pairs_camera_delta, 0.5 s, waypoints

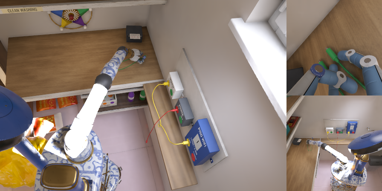R -9 -286 1761, 50 -1 87, -62 69 36, 27, tips 0 29 102, 16 7 146, -16 7 146. Base. Camera 2236, 11 -51 -85

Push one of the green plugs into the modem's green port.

position x=+0 y=+1 z=+3 rotation rx=+0.5 ry=+0.6 rz=-0.2 grip=-7 thumb thumb_x=+0 thumb_y=+0 thumb_z=+0 index index_x=-12 index_y=-3 index_z=-2 middle middle_x=+12 middle_y=-1 middle_z=+0 | base forward=+0 left=+0 turn_left=+0.1
